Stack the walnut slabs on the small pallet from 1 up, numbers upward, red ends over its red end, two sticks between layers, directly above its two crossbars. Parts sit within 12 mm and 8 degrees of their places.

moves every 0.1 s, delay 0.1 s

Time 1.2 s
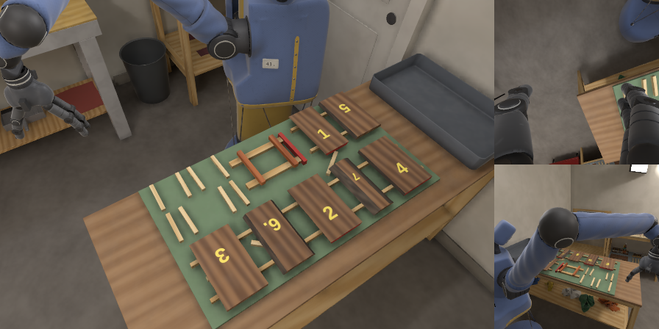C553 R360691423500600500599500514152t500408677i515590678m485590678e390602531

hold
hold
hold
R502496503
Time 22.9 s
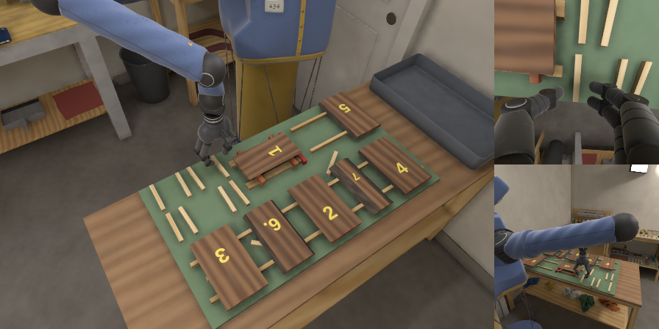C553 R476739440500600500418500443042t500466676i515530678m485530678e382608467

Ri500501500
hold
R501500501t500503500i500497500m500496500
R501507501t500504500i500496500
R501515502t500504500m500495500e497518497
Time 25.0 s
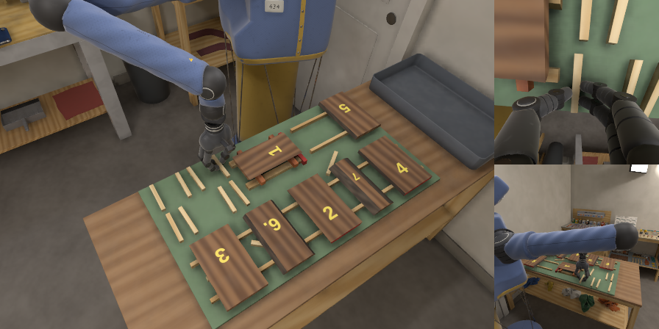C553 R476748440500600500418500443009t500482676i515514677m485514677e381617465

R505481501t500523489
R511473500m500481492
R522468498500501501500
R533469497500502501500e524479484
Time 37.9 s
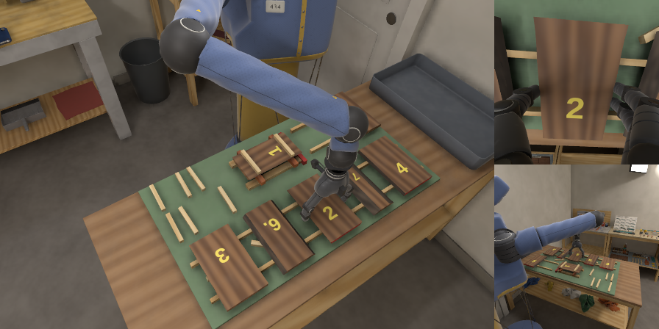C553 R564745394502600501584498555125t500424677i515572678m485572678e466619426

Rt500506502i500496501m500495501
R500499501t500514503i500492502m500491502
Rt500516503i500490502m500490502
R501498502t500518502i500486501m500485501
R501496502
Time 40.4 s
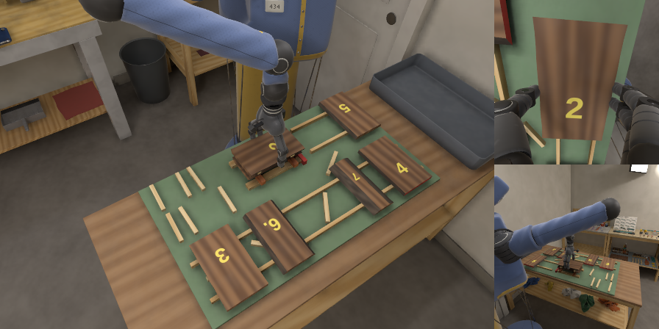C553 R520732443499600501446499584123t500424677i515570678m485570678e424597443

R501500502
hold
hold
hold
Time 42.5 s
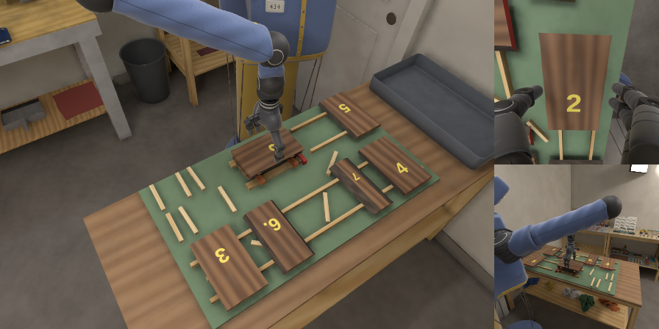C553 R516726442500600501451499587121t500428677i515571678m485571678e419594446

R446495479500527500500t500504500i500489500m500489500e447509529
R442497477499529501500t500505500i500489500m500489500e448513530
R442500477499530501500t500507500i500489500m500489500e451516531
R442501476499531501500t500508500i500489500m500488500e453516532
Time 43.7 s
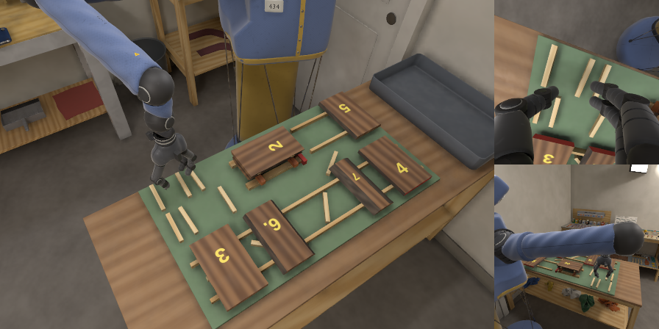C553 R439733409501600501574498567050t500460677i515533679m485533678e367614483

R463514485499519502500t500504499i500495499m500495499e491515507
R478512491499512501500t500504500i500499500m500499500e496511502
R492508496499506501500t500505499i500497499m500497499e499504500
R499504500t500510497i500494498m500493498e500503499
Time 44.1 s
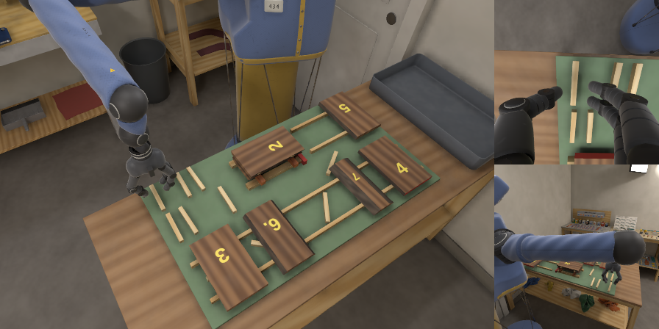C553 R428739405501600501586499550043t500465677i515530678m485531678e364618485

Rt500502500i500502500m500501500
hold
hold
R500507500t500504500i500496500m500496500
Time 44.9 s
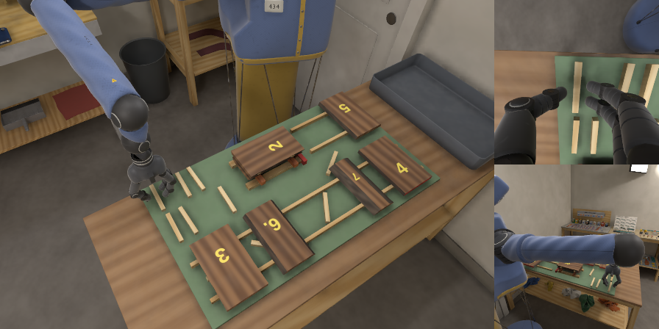C553 R427747404500600500586500551031t500473676i515526678m485526678e364621484

R501507501t500504500i500496500m500496500e498515499
R501503502t500504500i500496500m500496500e499511499
Rt500504500i500496500m500496500
Rt500504500i500496500m500496500
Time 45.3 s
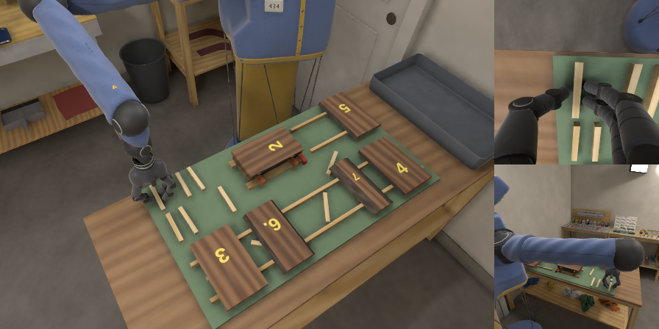C553 R427749404500600500586500551021t500477676i515521678m485521678e364625483

Rt500504500i500496500m500496500
Rt500504500i500496500m500496500
Rt500504500i500496500m500496500
Rt500504500i500496500m500496500
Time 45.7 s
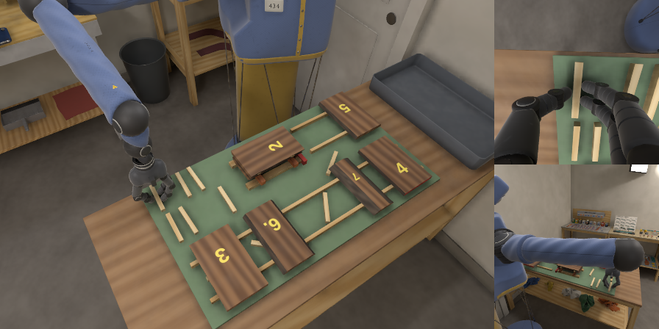C553 R427749404500600500586500551014t500480676i515517678m485517678e364625483

R501499502t500504500i500496500m500496500
R501497502t500501500i500499500m500500499
R501495502t500510496i500493497m500494497
R501491501t500519491i500486494m500486494
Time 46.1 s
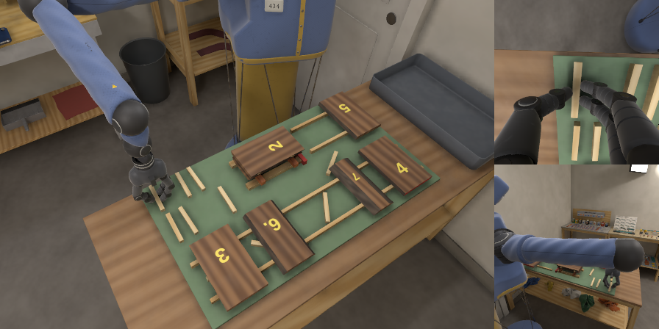C553 R427749404500600499586500551011t500482677i515515678m485516678e364625484

R503486502t500525487i500481491m500481492
R513479505t500523488
R524474510t500523489i500481492m500481492e507484495
R539473515500499501500e512480489
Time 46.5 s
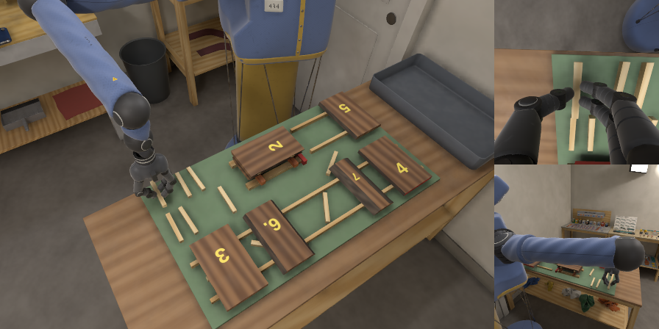C553 R431743405500600499586500551008t500484675i515514677m485515677e363624485

R552474519e516482484
R557478522e519486480
R559480523e522485478
R560482523501499499500e525485476
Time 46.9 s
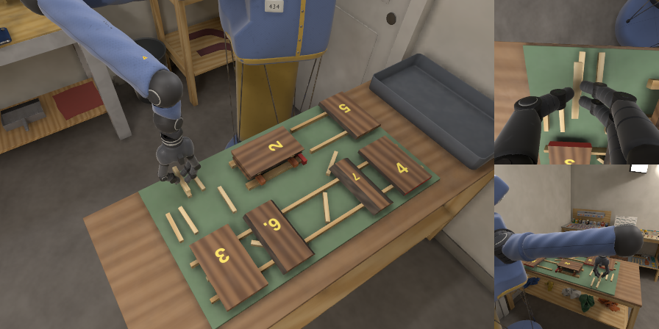C553 R455732415499600499585501552008t500484675i515514677m485514677e372613476

R560483523e527486475
R561485523e532487472
R562487523501499500500e534488470
R562490523e536489470
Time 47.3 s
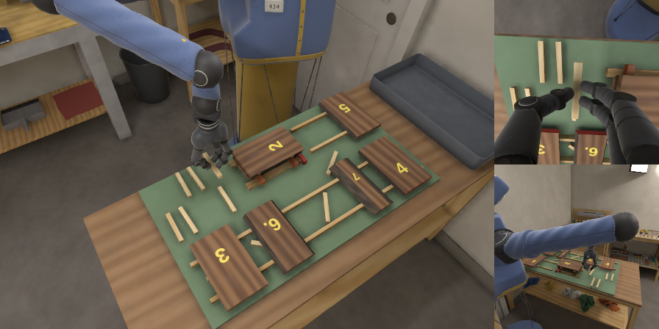C553 R480726424499600499585501553008t500484675i515514677m485514677e387606464

R561492523500499499500e539490471
R553498520e537495474
R543502517e532500478
R527508511e519505486
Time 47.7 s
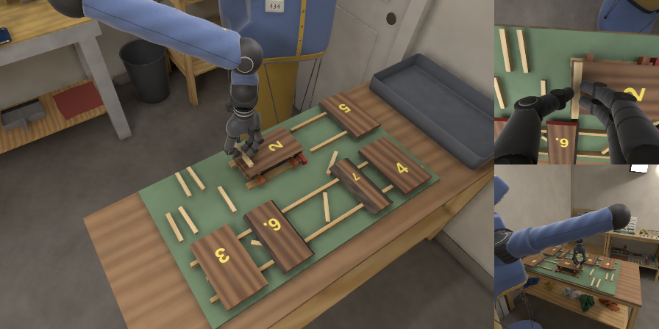C553 R501725432499600499584501554008t500484675i515514677m485514677e401602454

R513510506
R503509502
R501504501
hold
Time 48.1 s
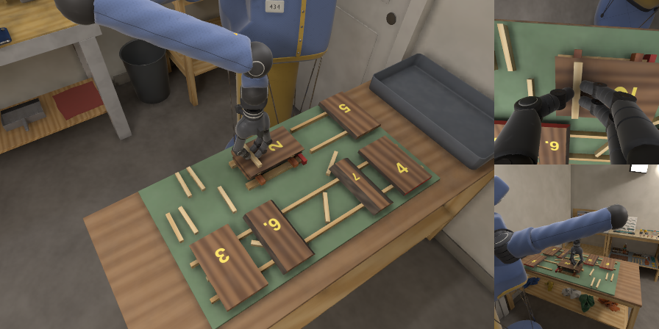C553 R506729434500600500584501554008t500484675i515514677m485514677e407603450

hold
R501499501
hold
hold
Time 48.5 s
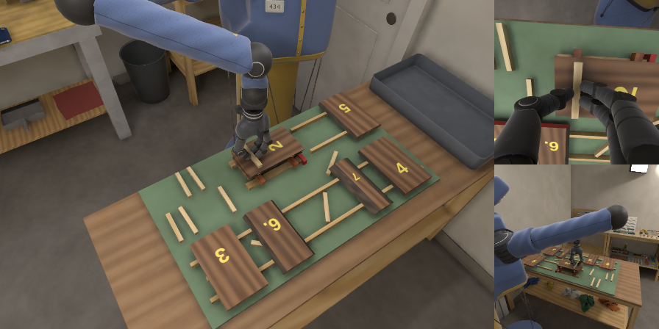C553 R506729434500600500584500554008t500484675i515514677m485514677e407604450

hold
R500500500500499500500t500511495i500490496m500490496
R500502500501499500500t500501500i500499500m500499500
R500502500t500499500i500501500m500501500
Rt500498500i500503500m500503500
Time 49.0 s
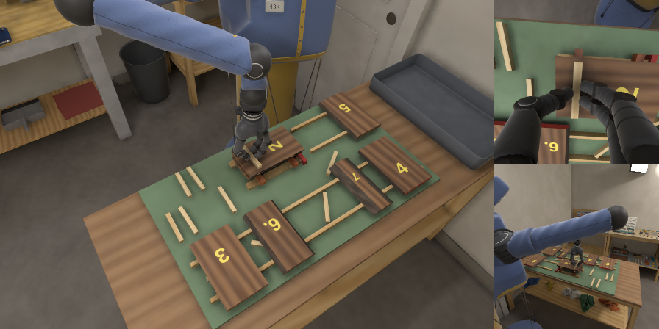C553 R506730434500600500584500554010t500483676i515515678m485515678e406605450

R501498501t500497500i500504500m500504500
R501495501t500492500i500509500m500509500
R501491501t500486500i500514500m500514500
R500488500
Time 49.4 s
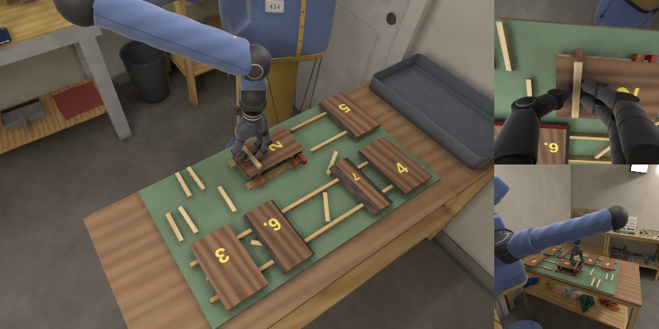C553 R505729434500600501584500554019t500479676i515520678m485520678e406604450

R496486495
R491484486
R483487474500501500500e487497510
R476495464500502500500t500500501e486501509
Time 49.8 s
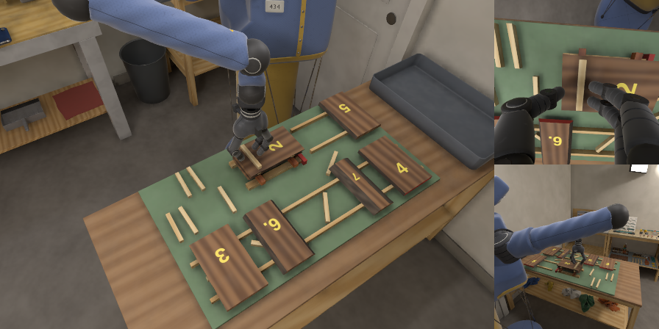C553 R503723429500600500584500555042t500467676i515531678m485531678e402602453

R472507457m500500501e487509506
R471518457e489516502
R474526462499501501500e493519498
R480529471499502501500e496518496
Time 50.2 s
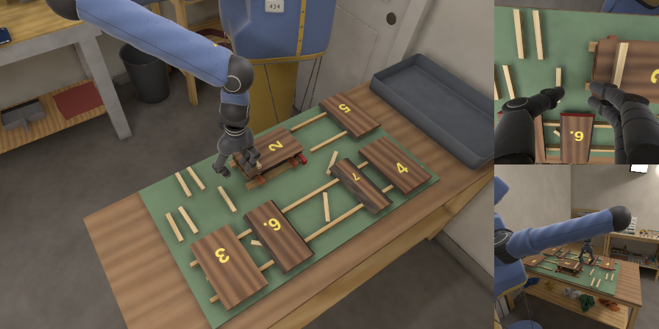C553 R491728411500600501585499553042t500467677i515531678m485532678e398606454

R488525482
R494518491
R498509497
R500504501
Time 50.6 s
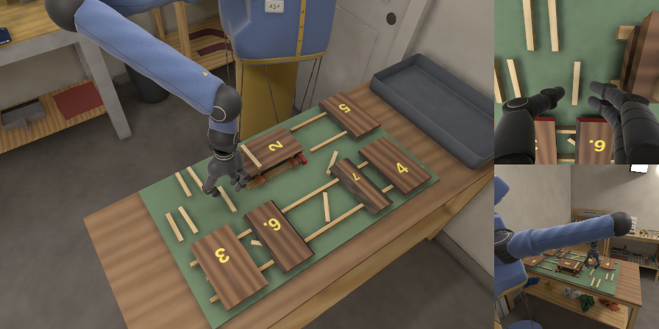C553 R485738403500600501586500551042t500467677i515531678m485532678e398611453

hold
hold
hold
R501508501t500506500i500496501m500494500
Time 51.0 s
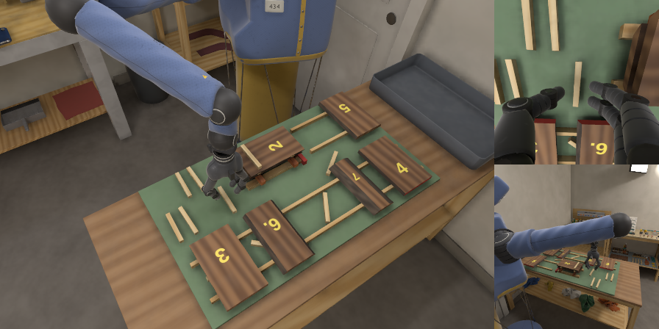C553 R485739403500600501586500552042t500467677i515531678m485532678e398611453

R501517501499501500500
R501521501t500506500i500495500m500494500
R501519501t500506500i500494500m500494500
R501514501t500506500i500494500m500494500
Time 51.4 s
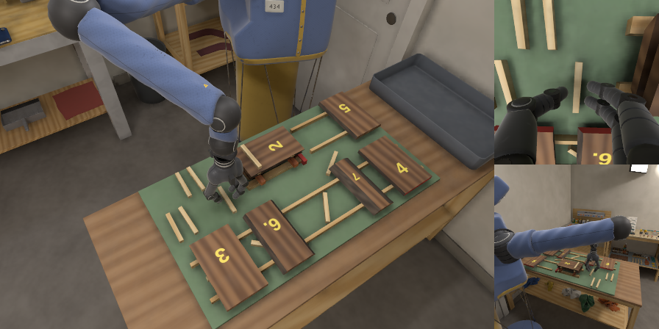C553 R485746403500600500586500551030t500474677i515527678m485525678e399615451

R501508501t500506500i500494500m500494500
Rt500506500i500494500m500494500
Rt500506500i500494500m500494500
Rt500506500i500494500m500494500
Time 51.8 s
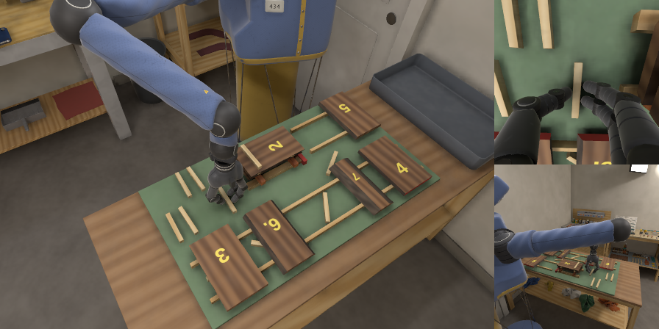C553 R486749403500600500586500551014t500482677i515519678m485518678e399618450

Rt500506500i500494500m500494500
Rt500505498i500496498m500496498
Rt500514493i500489495m500489495
Rt500523488i500482492m500482492
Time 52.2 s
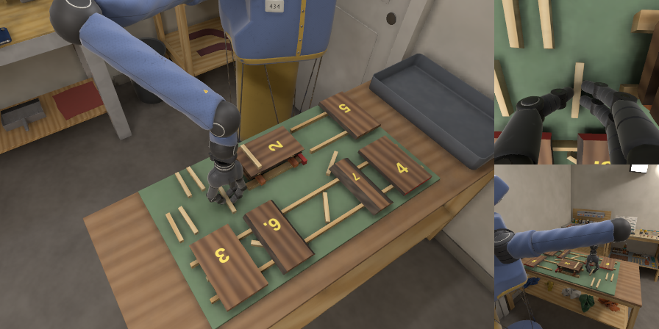C553 R486749403500600500586500551010t500484677i515517678m485516679e399618450

Rt500525487i500481492m500480491
R501498501e500499500
R501495501i500481492e499497501
R501491501e498496502
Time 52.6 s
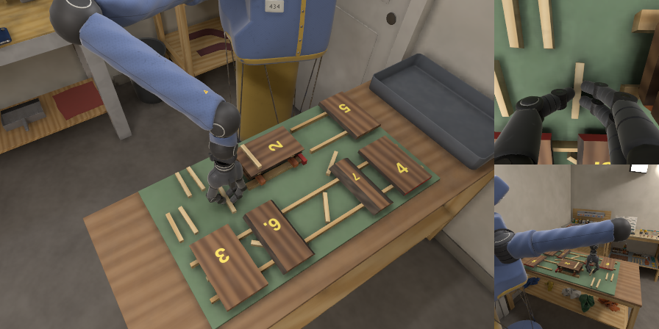C553 R485749403500600500586500551008t500486676i515516678m485515678e399617451

R502487502
R505478505
R509468509
R516459516500499500500e501480505
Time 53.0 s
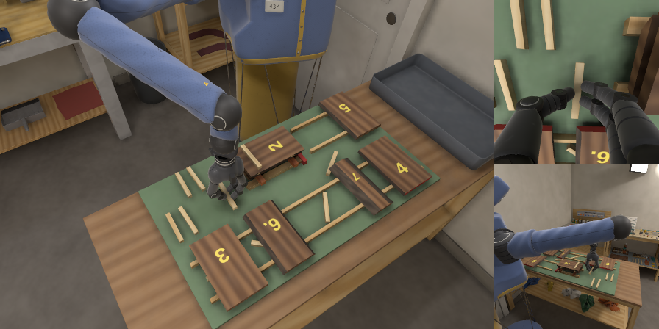C553 R487740405500600499586500551008t500486676i515516678m485515678e399613452

R523455523e505476504
R531459530e511478500
R537468536e515481496
R541480541501499500500e521487491
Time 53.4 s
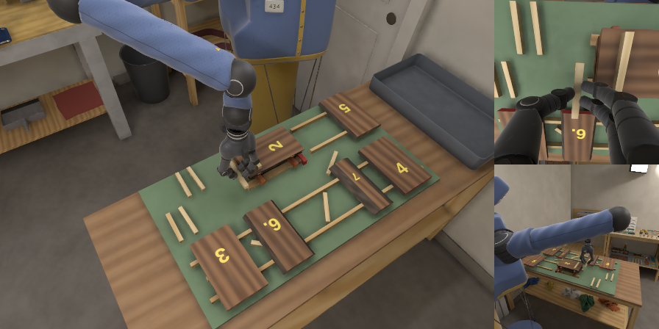C553 R497725414500600499586500552008t500486676i515516678m485515678e401605453

R545490544e527492486
R547497546501499500500e533497482
R548501546e536496481
R547503546500499500500
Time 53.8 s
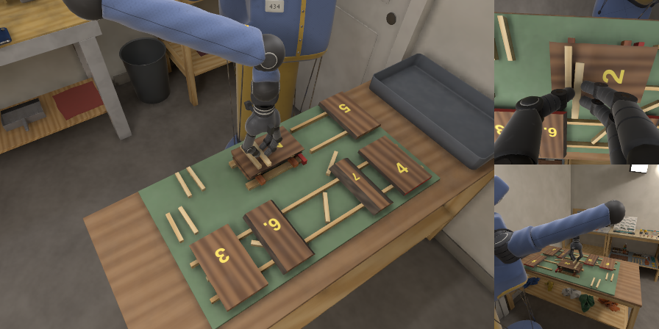C553 R516722433500600499585501553008t500486676i515516678m485515678e413599448

R544504544
R537507537501499499500
R527510527
R516512516e516507492
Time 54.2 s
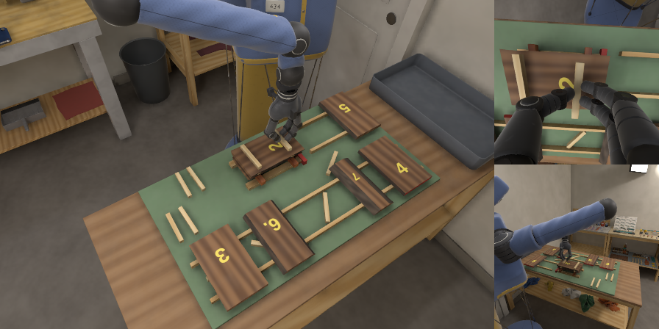C553 R533725451500600499584501554008t500486676i515516678m485515678e434599438

R507510507e507506496
R502506503e500507498
R501503502
R501501501
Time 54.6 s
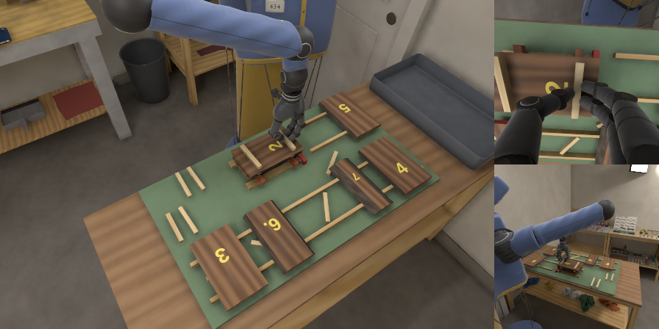C553 R535728453500600500584500554008t500486676i515516678m485515678e437600437

hold
hold
hold
R500501501500498501500t500512495i500490496m500489496
R500503501500497501500t500499500i500499500m500499500
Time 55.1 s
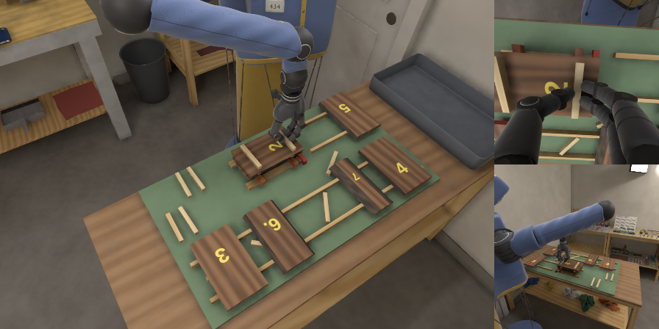C553 R535729453500600500584500554008t500485676i515516678m485515678e437601437

Rt500499500i500501500m500501500
R501500501500499500500t500498500i500503500m500503500
R500498502t500498500i500504500m500504500
R501495502t500492500i500509500m500509500
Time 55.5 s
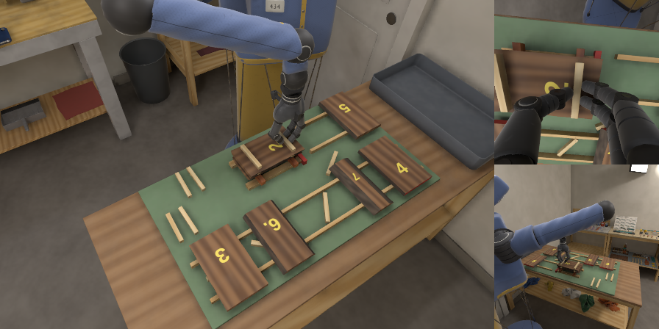C553 R535730453500600500583500556013t500482676i515518678m485517678e437601436

R501490501t500483500i500516500m500516500
R500486499t500477500i500522500m500522500
R496482491t500474500i500525500m500525500
R492481481t500474500i500526500m500526500
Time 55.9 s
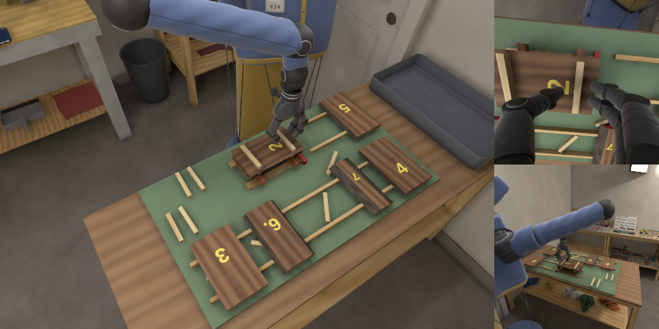C553 R534726452500600500583500556052t500462677i515537678m485536678e436599437

R485485465t500474500i500527500m500527500e475495511
R479492452t500477500i500527500m500527500e472500511
R475496444500501500500t500474500i500527500m500525500e473505510
R475498442i500516499m500521499e476505508
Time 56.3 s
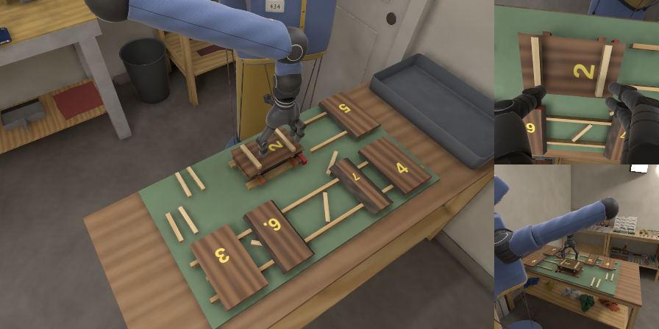C553 R527721435500600501583500556118t500430677i515571679m485570679e427597442

R475500441t500489500i500510499m500512499e483507505
R475501442t500493499e487507503
R474504442t500494499i500503500e491508501
R474504441499501500500t500497499e495508499
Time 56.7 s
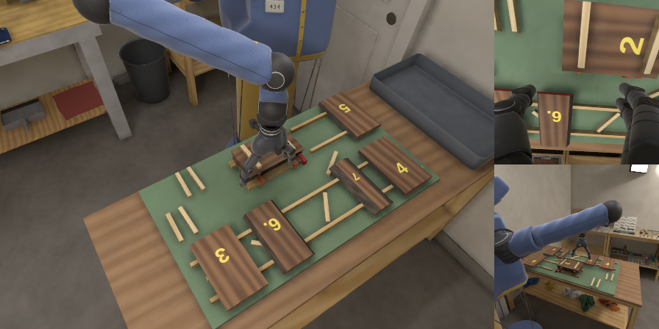C553 R516721409500600501583499556150t500413677i515586678m485586678e420599444

R474507442e501510496
R475508442t500501500e503510495
R475510443e508512492
R476510443e512513490
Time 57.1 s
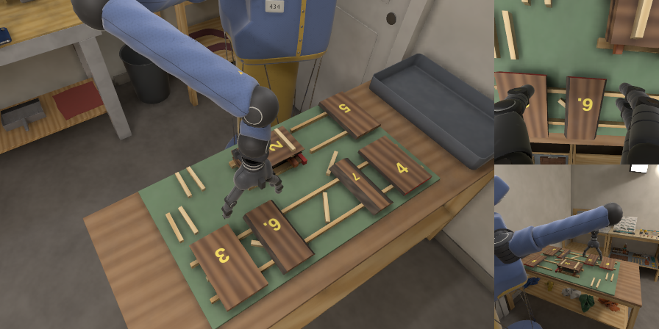C553 R503726381501600502583498555152t500412676i515586678m485586678e420604442

R475512443e515513489
R476514443499501500500e519516487
R477515446e523518485
R480515452
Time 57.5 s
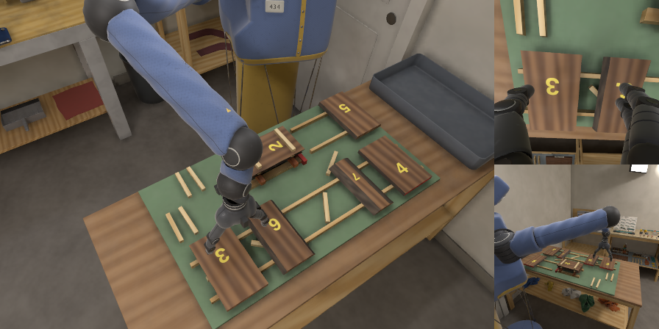C553 R493732356502600502584497555152t500412676i515586678m485586678e428609437

R486515465
R492512480
R498508492
R501503499
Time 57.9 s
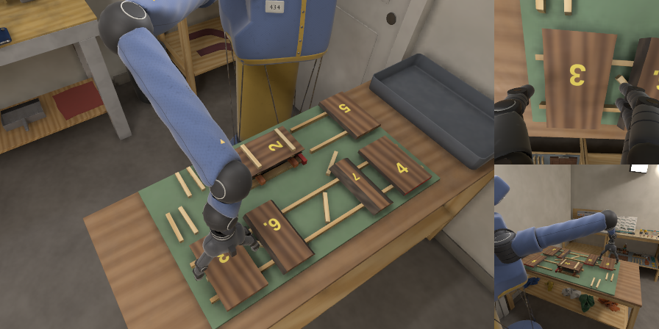C553 R488737345501600502584498554152t500412676i515586678m485586678e433614434

hold
hold
hold
R501506501
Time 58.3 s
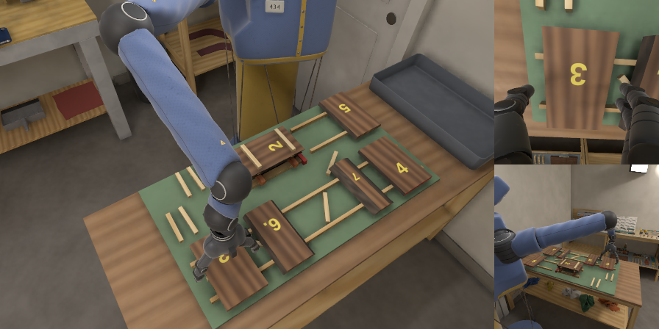C553 R488738345501600501584499555152t500412676i515586678m485586678e433614434

R502513502
R502516502
R502514501499501500500
R502510501
